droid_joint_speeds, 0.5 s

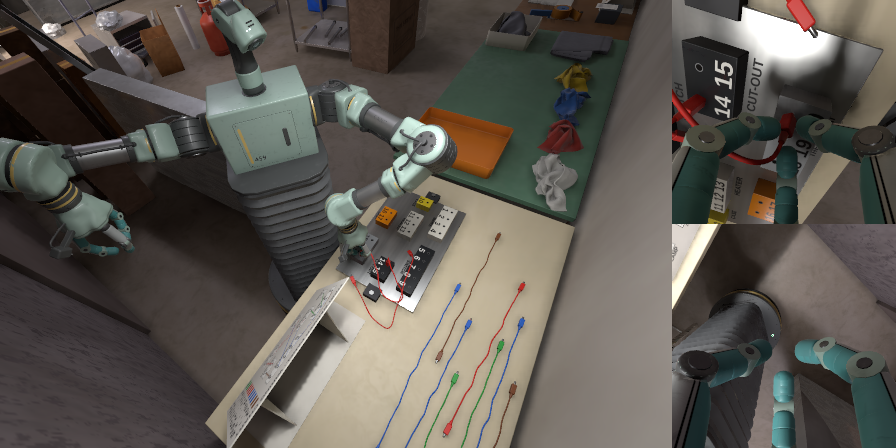R joints 132 67 -99 111 -121 145 -59, 365 -372 428, 0 1 -100, -65 -76 0, 23, tips 0 -20 147, 17 9 146, -17 9 146. L joints 99 26 -132 130 -131 80 -12, 348 183 79, 2 20 -98, -8 -98 -21, 18, tips 0 20 146, 14 -4 143, -15 -6 144. Torso joints 438. Base. Camera 857 47 947, -59 8 -80, 27 96 -10

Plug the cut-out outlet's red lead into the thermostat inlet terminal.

[0.00, 0.00, 0.00, 0.00, 0.00, 0.00, -0.01, 0.84, 0.000, 0.000, 0.000, 0.000, 0.000, 0.000, 0.000, 0.000, 0.000, -0.02, 0.23, 0.10, 0.03, 0.05, -0.12, -0.16, 0.82, 0.000, 0.001, 0.002, 0.004, -0.005, 0.002, -0.002, -0.002, 0.001, 0.000, 0.000, 0.000, 0.000]
